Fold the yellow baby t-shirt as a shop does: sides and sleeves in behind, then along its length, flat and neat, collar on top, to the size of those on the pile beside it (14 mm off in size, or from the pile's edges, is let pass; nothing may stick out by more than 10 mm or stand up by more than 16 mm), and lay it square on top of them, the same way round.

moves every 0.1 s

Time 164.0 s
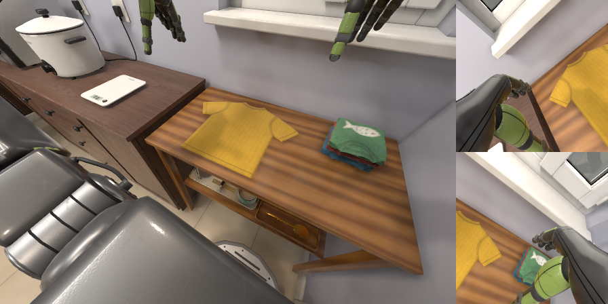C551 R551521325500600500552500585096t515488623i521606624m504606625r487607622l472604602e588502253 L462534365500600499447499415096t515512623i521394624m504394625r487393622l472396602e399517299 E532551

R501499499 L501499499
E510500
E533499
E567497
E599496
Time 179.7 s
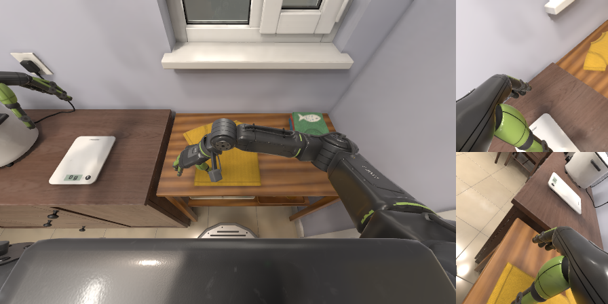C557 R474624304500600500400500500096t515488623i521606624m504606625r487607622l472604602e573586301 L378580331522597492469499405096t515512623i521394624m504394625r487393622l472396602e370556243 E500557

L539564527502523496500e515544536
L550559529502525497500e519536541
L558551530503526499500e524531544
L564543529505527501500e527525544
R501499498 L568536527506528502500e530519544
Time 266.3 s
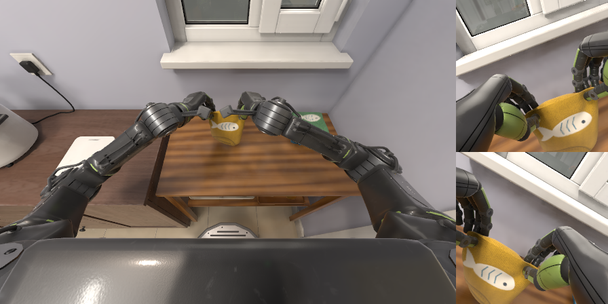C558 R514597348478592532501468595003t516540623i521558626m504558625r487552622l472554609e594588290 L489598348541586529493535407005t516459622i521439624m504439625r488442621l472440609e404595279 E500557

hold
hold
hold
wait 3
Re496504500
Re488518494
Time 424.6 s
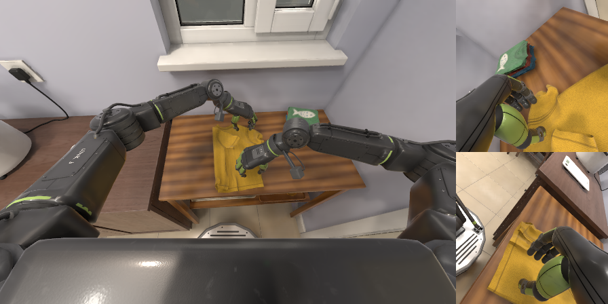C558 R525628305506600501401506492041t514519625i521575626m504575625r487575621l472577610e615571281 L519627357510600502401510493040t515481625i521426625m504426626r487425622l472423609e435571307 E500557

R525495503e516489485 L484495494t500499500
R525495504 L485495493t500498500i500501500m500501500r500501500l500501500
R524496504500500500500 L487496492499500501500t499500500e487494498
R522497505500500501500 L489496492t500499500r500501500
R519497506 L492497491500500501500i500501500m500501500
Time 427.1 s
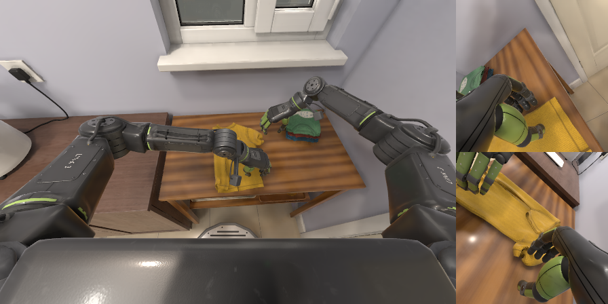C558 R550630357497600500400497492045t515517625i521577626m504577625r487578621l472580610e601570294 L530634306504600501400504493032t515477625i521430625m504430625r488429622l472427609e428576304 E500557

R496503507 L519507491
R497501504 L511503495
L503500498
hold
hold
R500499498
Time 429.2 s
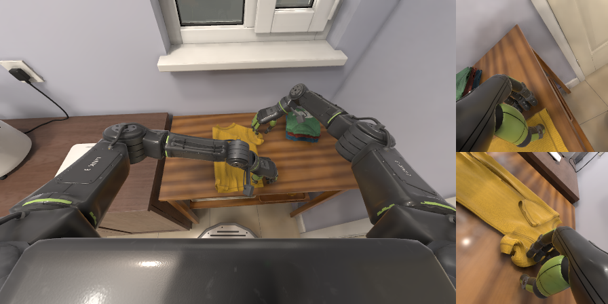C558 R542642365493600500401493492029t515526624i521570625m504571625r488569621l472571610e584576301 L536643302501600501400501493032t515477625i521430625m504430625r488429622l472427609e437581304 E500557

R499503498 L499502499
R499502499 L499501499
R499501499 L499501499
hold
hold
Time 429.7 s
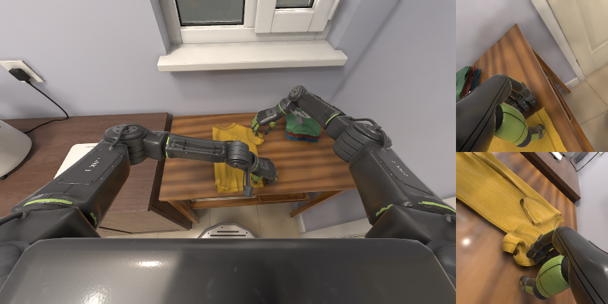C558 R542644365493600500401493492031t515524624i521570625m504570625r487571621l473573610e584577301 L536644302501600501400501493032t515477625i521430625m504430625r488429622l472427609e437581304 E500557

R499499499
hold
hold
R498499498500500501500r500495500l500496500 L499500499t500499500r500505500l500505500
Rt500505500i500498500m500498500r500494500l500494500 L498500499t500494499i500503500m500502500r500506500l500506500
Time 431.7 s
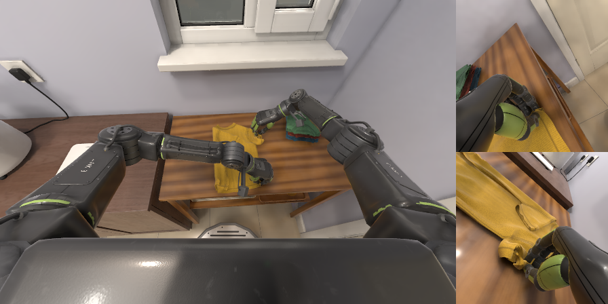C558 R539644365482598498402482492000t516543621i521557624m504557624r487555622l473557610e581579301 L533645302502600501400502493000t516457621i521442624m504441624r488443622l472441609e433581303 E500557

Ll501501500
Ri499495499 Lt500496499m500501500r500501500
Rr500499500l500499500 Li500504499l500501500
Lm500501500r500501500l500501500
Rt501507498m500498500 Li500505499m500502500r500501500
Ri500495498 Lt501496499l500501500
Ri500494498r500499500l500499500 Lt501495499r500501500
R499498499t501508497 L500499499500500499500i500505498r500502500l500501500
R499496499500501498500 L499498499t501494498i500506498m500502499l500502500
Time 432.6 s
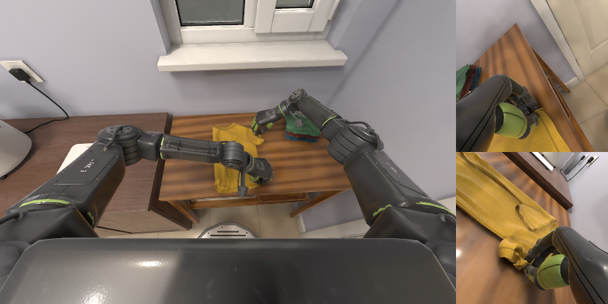C558 R538644365482598499402482492000t516543622i521557625m504556624r487553622l472555610e581579301 L533644302502600500400502493000t516457622i521442625m504443624r488445622l472443609e433581303 E500557

R498495499500501496500m500498499r500499500 L499497499
R497493499501501494500 L499497499500500499500
R496492499501501493500e506490502 L499496498
R496491499501501493500 L498495498501500499500
R495490499500501492500 L498495499501500498500
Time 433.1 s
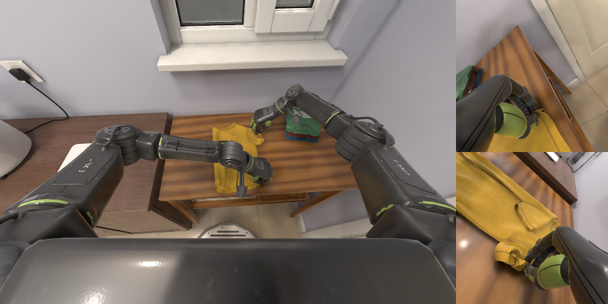C558 R537641365493600500400493494000t516544622i521557625m504555624r487552622l472555610e585576301 L532643302503600501400503493000t516457622i521442625m504444624r488446622l472445609e432581303 E500557

R494489499500502492500 L498495499
R493489499501502492500 L497495498500500499500
R493489499501503494500 L497495499500500498500
R491489499500504497500 L496495499500500497500
R490488499500505498500 L495495498500500497500
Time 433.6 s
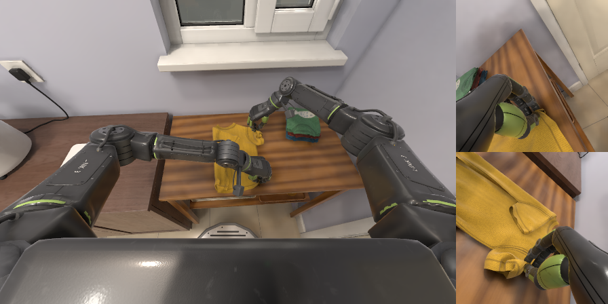C558 R535636365505600500400505498000t516544622i521557625m504555624r487552622l472555610e586571302 L532641302507600501400507493000t516457622i521442625m504445624r488446622l472445609e429581302 E500557

R488488498500505498500 L494495498
R487489498500505499500 L494495499500500498500
R487490498500505499500 L494495499500500497500
R488490498500504499500 L494496499
R490491498501503499500 L495497499501500499500
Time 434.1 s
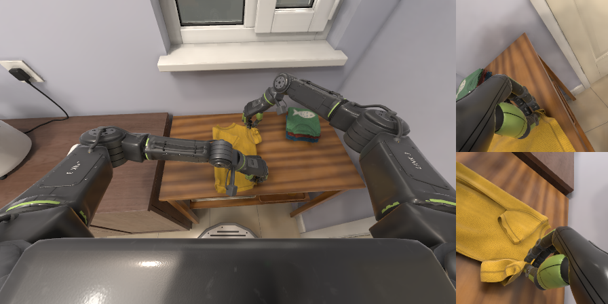C558 R528630364508600499401508508000t516544622i521557625m504555624r487552622l472555610e586568303 L529639302511599501401511493000t516457622i521442625m504445624r488446622l472445609e424581301 E500557

R494494499501502499500 L497497499501500499500
R498497499
hold
hold
hold
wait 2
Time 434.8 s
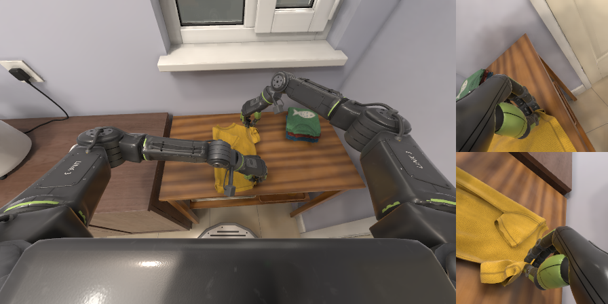C558 R527629364509600499401509510000t516544622i521557625m504555624r487552622l472555610e587568303 L528638302512599502401512493000t516457622i521442625m504445624r488446622l472445609e423581301 E500557

R494498499500501499500 L497499498500500499500
R489497500499502497500 L495499498500500498500
R484497500499503496500 L494499498500500497500
R483498499500503496500 L494499499500500497500
R482497499500503496500e486493506 L494499499501500497500
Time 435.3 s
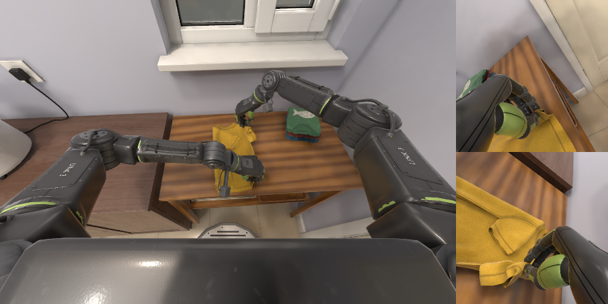C558 R520629364514599498402514514000t516544622i521557625m504555624r487552622l472555610e582566305 L526638302516599502402516493000t516457622i521442625m504445624r488446622l472445609e420581299 E500557

R483497499500504496500e485492507 L493499498501500497500
R482498499500504496500 L493499498500500497500
R481499499500504495500 L493499498500500497500
R482501499499504495500 L493500498500500497500
R482503499499504495500 L494501498500500497500
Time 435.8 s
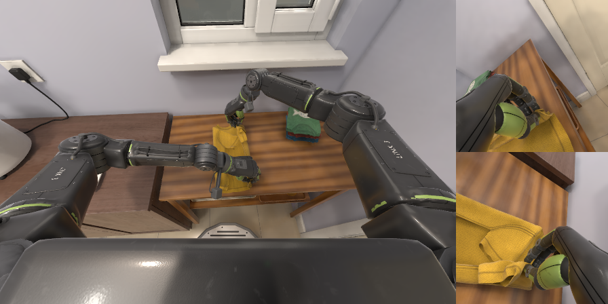C558 R511629364523597495405523521000t516543622i521557625m504555624r487552622l472555610e573563309 L522638301522597502403522493000t516457622i521442625m504445624r488446622l472445609e415582296 E500557

R483507499499504495500 L494502499500500497500
R484510498499504495500 L494503499
R485512498499504496500 L495504499501500498500
R486513498500503496500 L495504499501500498500
R488513498500503496500 L496503499500500498500
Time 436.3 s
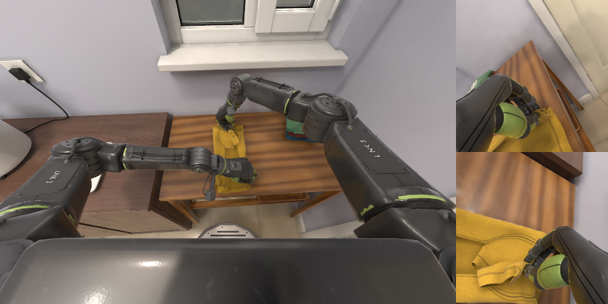C558 R503636364531595491409532527000t516543622i521557625m504555624r487552622l472555610e560565310 L520640301526596503404526493000t516457622i521442625m504445624r488446622l472445609e411583293 E500557

R490511498499502497500 L497503499500500498500
R495506499500501498500
hold
R501499499
hold
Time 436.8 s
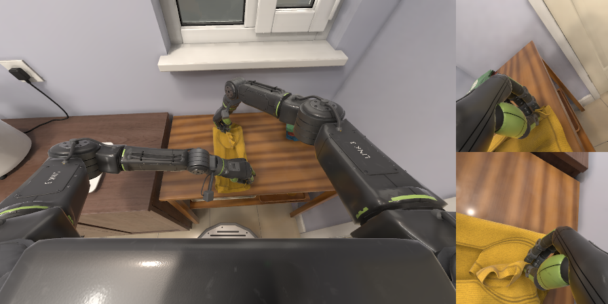C558 R501638364533594490410534528000t516543622i521557625m504555624r487552622l472555610e555566309 L519641301528596503404528493000t516457622i521442625m504445624r488446622l472445609e410583293 E500557

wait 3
R502499498 L501500498
hold
hold
L501499499
hold
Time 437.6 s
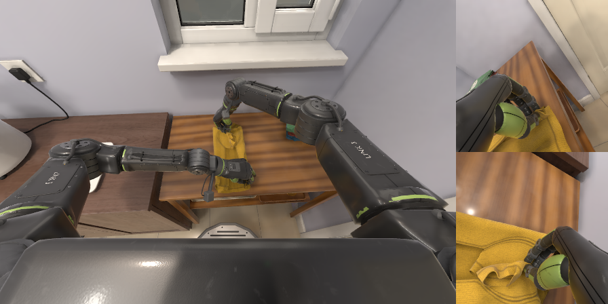C558 R501639364533594490410534528000t516543622i521557625m504555624r487552622l472555610e556567309 L519641301528596503404528493000t516457622i521442625m504445624r488446622l472445609e410583293 E500557

L500499499
R500499499 L498499499
R499499499 L496500499
L495500499
R499499499500500501500t501507498 L495500499500500501500t500495498
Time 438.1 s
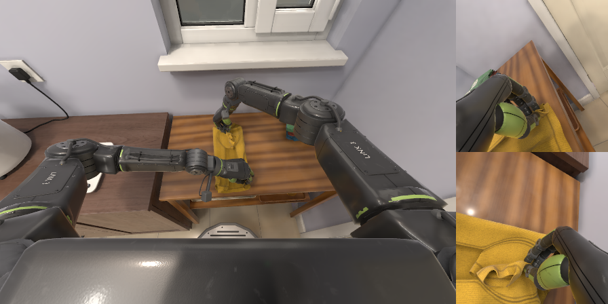C558 R501639364533594490410534528000t516543622i521557625m504555624r487552622l472555610e555567309 L517641301528596503404528493000t516457622i521442625m504445624r488446622l472445609e409582292 E500557

R498500499501499504500t500502500i500496499m500501501r500503500l500502500 L495500499500500504500t500499500i500504499m500499501r500498500l500498500
R497500499501498506500t500491501i500503500m500506501r500509500l500506500 L496499499500500506500t499509502i500497501m500494502r500492500l500494500
R497500500502497508500t499487502i500505500m500508501l501507499 L496499499499500507500t499512503i500495501m500493502r500491500
R496500499502497508500t500484502i500509501m500509501r500509500l501508500 L496499498499500507500t499517502i500489501m500489501r500491499l500492500
R495500499503497508500t500489501i500509501m500508501r500509500l500511500 L496499498499500508500t500511501r500492500l500492500
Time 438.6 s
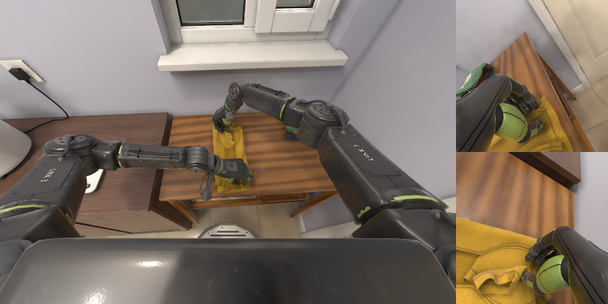C558 R498639364521598494406522525020t515529625i521564626m504564625r487563621l473564609e558569309 L514642301516599501402516493022t515471625i521435626m504435626r488436621l472437609e409580294 E500557

R495500498503497509500t500492500i500508500m500507500r500509500l500509500 L497499498500500509500t500507500i500494500m500494500r500493500l500491500
R495499498502497510500l499507500 L497499498500500509500t500504500i500497500m500496500r500494500l500492500
R495499497502497510500t500497500i500503500m500503500r500504500l500504500e509506498 L496498499499500509500t500503500i500497500e509489510
R495499496502497511500 L496498499499500509500r500498500
R495499495502497511500t500498500i500501500m500502500 L497498499499500509500t500502500m500499500r500499500l500498500
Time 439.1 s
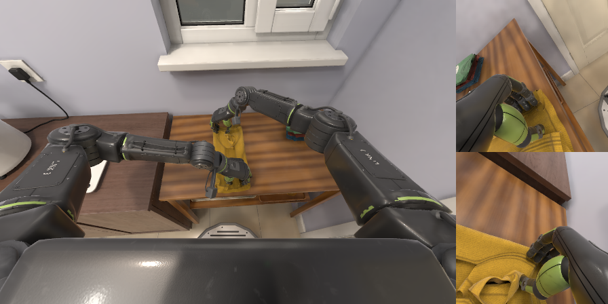C558 R494639364502600499402502520032t515523624i521571626m504570625r487572622l473573609e565573307 L511642300499600500400499493033t515477625i521429626m504429626r488429621l472427609e413576298 E500557

R494499495502496511500l500501500 L497498499499500510500t500501500
R491499494502496510500 L495498499500500509500r500499500
R489499493501497507500 L492499498500500506500
R487499493501497504500 L490499498500500504500
R485499493501496504500 L489499498500500504500
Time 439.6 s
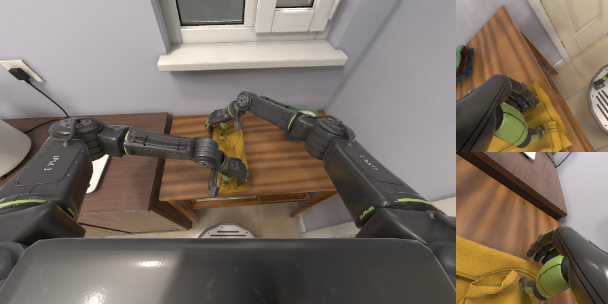C558 R488639361488599502402488513034t515522624i521571625m504572625r487572622l473574609e566578305 L506641300487599500401487493034t515478624i521429626m504429626r488428621l472426609e415572301 E500557

R486499493500496503500 L489499498499500503500
R489498495500497502500 L491498499499500502500
R491495496i500501500r500501500 L492496499500500501500t500501500i500499500m500499500
R493492496 L493492499501500499500
R494487497500500498500t500499500l500501500 L494487498501500498500r500499500l500499500
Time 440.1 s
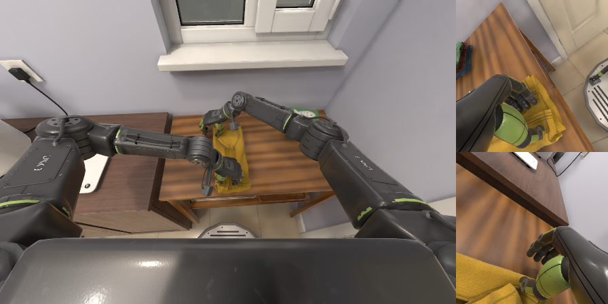C558 R482638359486599501402486510035t515522624i521572625m504572625r487572622l473574609e563579305 L502640300485599500401485493035t515478624i521428626m504428626r488428621l472426609e412570300 E500557

R495483498 L495483498500500497500
R496480498500500498500m500501500 L496482499500500497500
R497480498500500498500 L497481499500500498500
R499482499e500487505 L498483499500500498500
R500490499500500499500 L499491499
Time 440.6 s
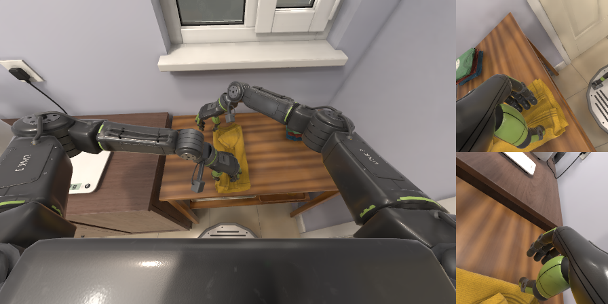C558 R480629358489599501401489509036t515521624i521572625m504573625r487573622l473575609e563573307 L500631300490599500401490492035t515478624i521428626m504428626r487427621l472425609e407566298 E500557

hold
hold
hold
R508496498500503501500 L499498500500496499500
R515494498499506502500 L497497502500493498500
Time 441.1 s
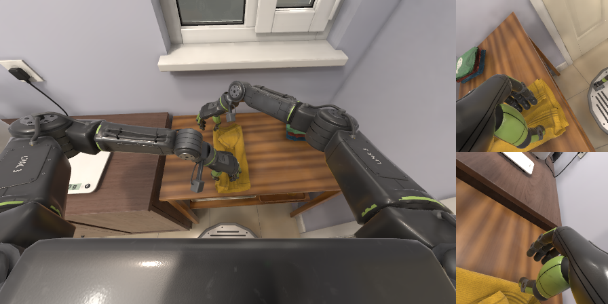C558 R483627358489599501401489513036t515521624i521572625m504573625r487573622l473575609e565572307 L499630300491600499401491489035t515478624i521428626m504428626r487427621l472425609e406566297 E500557

R519493497499507502500 L496497503500491497500
R518493496499507501500m500499500 L496497502500489497500r500501500
R519493495499508501500 L495497502500488497500
R520493494499509502500t500501500i500499500r500499500l500499500 L495497503501488497500i500501500l500501500
R522494492499509502500 L495497503501488496500t500499500e490503491
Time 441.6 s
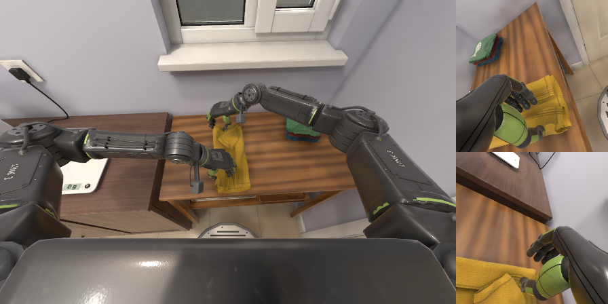C558 R493624356486599501405487528035t515522624i521572625m504572625r487572622l473574609e579571305 L497628302497600498405497468035t515478624i521428626m504428626r488428621l472426609e400568293 E500557

R522494491499510502500 L495497502500487496500m500501500
R522495490498510502500 L495498501500486496500
R522496489498510502500t500501500i500499500e527492490 L495498501500486496500r500501500
R522498488498511502500m500499500e526493489 L495499500500486496500
R521498486498512502500 L495499500501485496500
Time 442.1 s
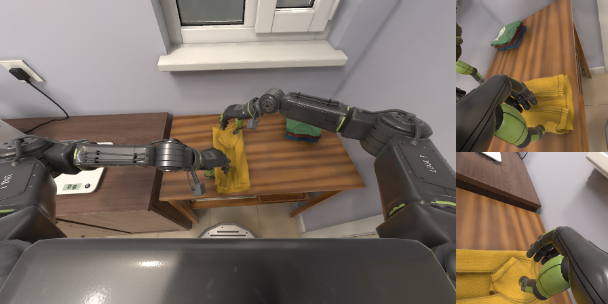C558 R504622351483599501413485547033t515523624i521570625m504571625r487572622l473574609e595567300 L494628303506600498417504444034t515478624i521429626m504429626r488429621l472426609e395572287 E500557

R522500482498513502500 L495500499501484495500
R523501478498514503500 L496500498500483495500
R524502473498515503500i500501500 L496502497500482495500
R523503470498515503500 L496502498501482495500
R521504468498515503500 L496502498501483495500
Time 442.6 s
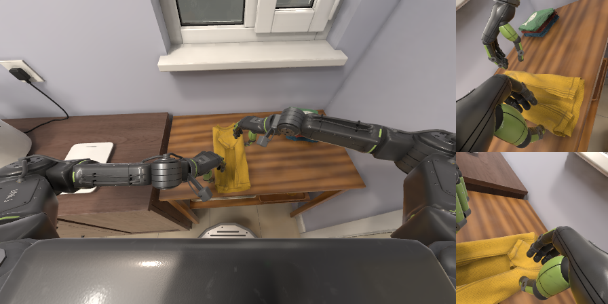C557 R517624338478598503430482569033t515523624i521571625m504571625r487572622l473574609e610569288 L492629303516599503441511420034t515478624i521429626m504429626r488429621l472426609e393581280 E500557

R519505467497515502500 L496503497500483495500
R515504468497515502500 L497503497500483495500
R510505469498514503500 L498503497500483495500
R505505472499512502500 L499503496501486496500e506514494
R502505475499509501500 L499504496501490497500
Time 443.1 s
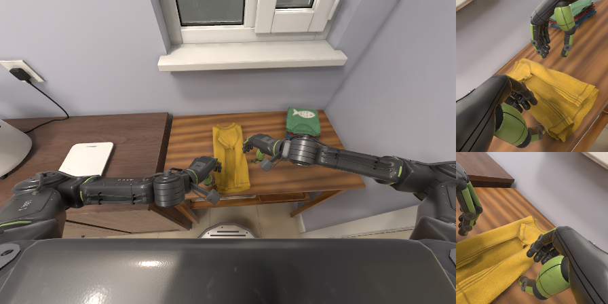C557 R523626322475597506451482585033t515523624i521571625m504571625r487572622l473574609e619577273 L491630302523597508468516407034t515478624i521429626m504429626r488429621l472426609e395590274 E500557

R500506476499507501500 L500504496500493498500
R499507477499506501500 L501504496500494499500
R499506478499506501500 L502504496500495499500
R499506479499506501500e500508492 L503505495500495499500
R498507480499505501500 L503505495500495499500
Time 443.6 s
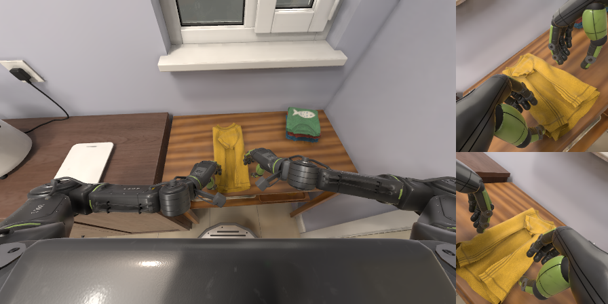C557 R523630310474596507462483591033t515523624i521571625m504571625r487572622l473574609e619583267 L493633300524596511479516404034t515478624i521429626m504429626r488429621l472426609e398596272 E500557

R498508481499504501500 L503504495500496499500
R498508483499504501500 L503504495500496499500
R498507484499505501500 L503504495500496499500
R497506485500504500500 L503504496500497499500
R497506488500503500500 L503504497501497499500
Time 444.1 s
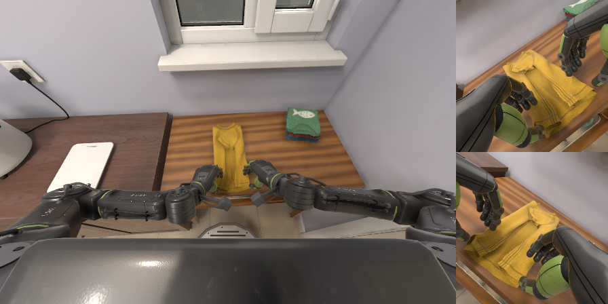C557 R522634302473596508469484594033t515523624i521571625m504571625r487572622l473574609e618589262 L494636299525596512485516402034t515478624i521429626m504429626r488429621l472426609e401600270 E500557

R498503493 L502502497
R499501497
hold
hold
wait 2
R499499500 L499499500
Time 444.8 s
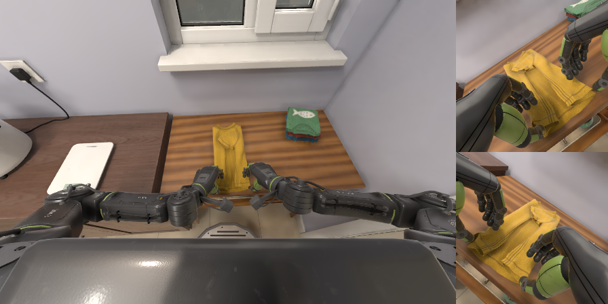C557 R521635301473596508471484594033t515523624i521571625m504571625r487572622l473574609e618590261 L495636298526596513487517402034t515478624i521429626m504429626r488429621l472426609e402602270 E500557

R499499500500501500500
L499500500
R500499499500500500500
hold
hold
R498501500 L500501498
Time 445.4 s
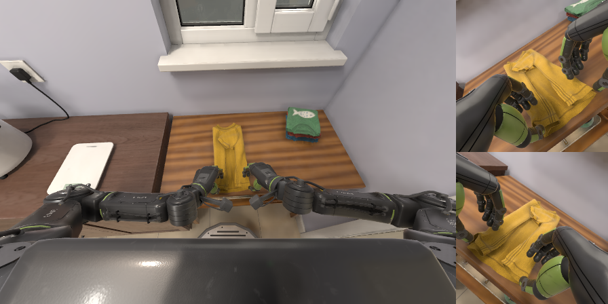C557 R521635301473596508471484594033t515523624i521571625m504571625r487572622l473574609e617590262 L495636298526596513487517402034t515478624i521429626m504429626r488429621l472426609e402602269 E500557

R497503499 L500503497
R497504498 L501504497499500500500
R497504498 L501505496
R497505499499500500500 L501505496
R497505499 L500505497
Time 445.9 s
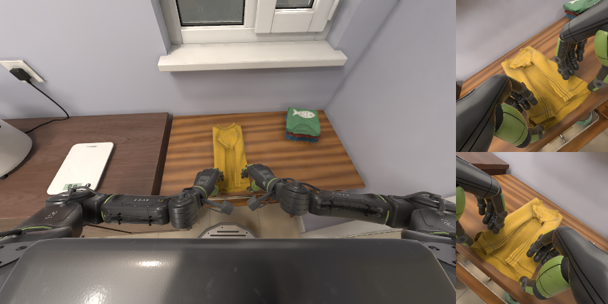C557 R520638300473596507471485595033t515523624i521571625m504571625r487572622l473574609e616592262 L495639297526596512487516402034t515478624i521429626m504429626r488429621l472426609e402603268 E500557

R498505499 L500505498
R499505499 L500506498
R500505499 L500505499
R500505499 L500504500
R500504499 L500504500
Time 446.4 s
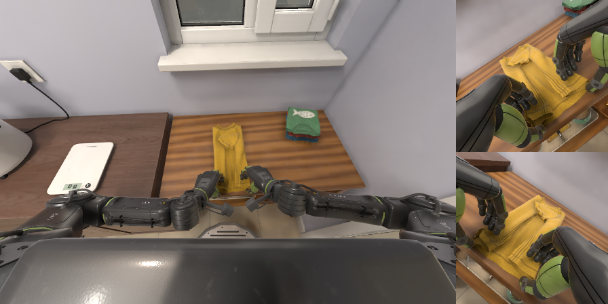C557 R519641300473596507471485595033t515523624i521571625m504571625r487572622l473574609e615594261 L495642296526596512487516402034t515478624i521429626m504429626r488429621l472426609e402604267 E500557

R500502500 L499503499
R500501500 L499501499
hold
L500500500
hold
R500500500
Lt501500500
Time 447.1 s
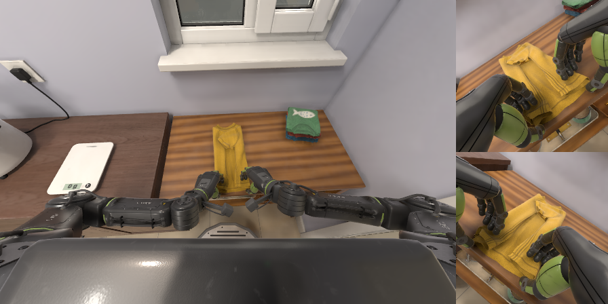C557 R519642300473596507471485595033t515523624i521571625m504571625r487572622l473574609e615594261 L495643296525596512487516402034t515478624i521429626m504429626r488429621l472426609e402604267 E500557

hold
Rr500497500l500497500 Lt501499500i500502500m500501500r500503500l500504500
Rt500505500i500497500m500499500r500494500l500494500 L500500500t500495499i500504499m500502499r500507500l500507500
R499500500501500500500t500503500i500496500m500496500r500497500l500497500 L500500500501500500500t500493499i500505499m500502499
R499500501502500500500t500503500i500498500m500499500r500496500l500496500 L500500501502500499500m500502499l501504500
R499500501502500501500t501508498i500495499m501497499r500496500l500496500 L500500501502499499500t500496499
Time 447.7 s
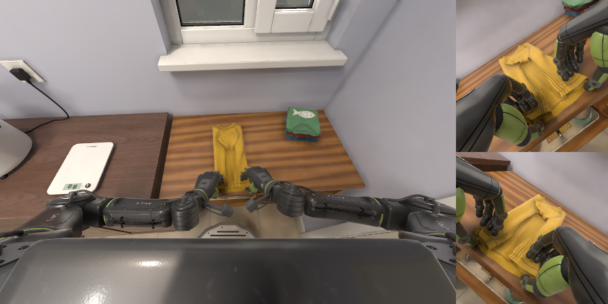C557 R519642301473596508471484594027t515526624i521568625m504568625r487567622l472569609e615594260 L495643297526596513487517402024t515472624i521434625m504431625r488435621l472433610e402604266 E500557

R499500501502500501500t501514496i500493498m501496499r500496500l500496500 L500500501502499500500t500497499i500502500m500502500r500501500l500502500e501500502
R499500500502501501500i500493498 L501500501502500500500t500497500r500502500
R499500500502501501500t500508498m500497499r500498500l500498500 L500499501503500499500t500498500i500502500m500502500
R499499501503500501500i500498500m500497500r500498500l500498500 L500500500503499499500t500497500i500502500m500502500r500502500l500502500
R499499501503500501500i500498500 L500500501503499500500t500497499i500503499m500502500r500502500
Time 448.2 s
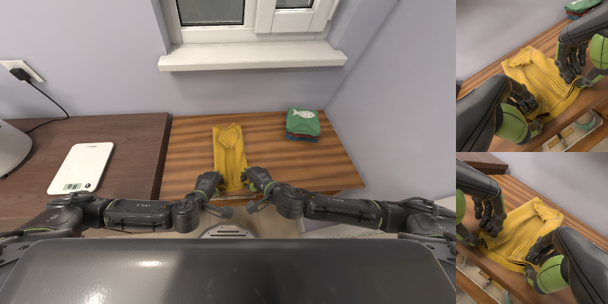C557 R519642302471595513472479594006t516541621i521560623m504564624r487562622l472564609e615595259 L495644298527595518488522403018t515468623i521436625m504434625r488438621l472435610e402604266 E500557

R500499500503501501500t500502500i500498500m500498500r500498500l500498500e500501499 L500499501503499500500t500497499m500502500l500502500
R500499500504501501500t500502500i500498500m500498500r500498500l500498500e500502498 L500499501504499499500t500497500i500502500m500502500r500502500l500502500
R499500500504501501500t500503500i500498500m500498500r500498500l500498500 L500500500505499499500t500498500
R499500500504501501500i500497500m500497500r500498500l500498500 L500500500505499499500t500498500i500502500m500502500
R499499501505501501500t500503499r500498500l500498500 L500499500504499499500t500497500i500503500m500502500r500502500l500502500
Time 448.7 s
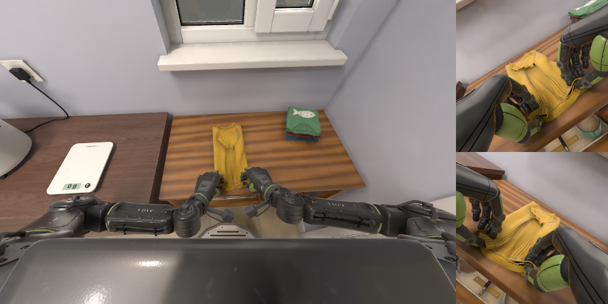C557 R519642302469593520475472593002t516542621i521558624m504561624r487559622l472561609e615596257 L496643299527593526490529405011t516464623i521439624m504436625r488440621l472438610e403606264 E500557

R499499501503501501500t500504499i500496499m500497499r500497500l500497500 L500499501m500502500
R499499501 L500499501t500496499i500503500m500503500r500502500l501502500
R500499502i499496499r500498500 L500499502t500496499i500503499m500503500r500502500l501502500
R500499502t500504499m500498500l500499500 L500499502t500495499i500503499m500503500r500502500l500502500
Li500503499r500502500l500502500
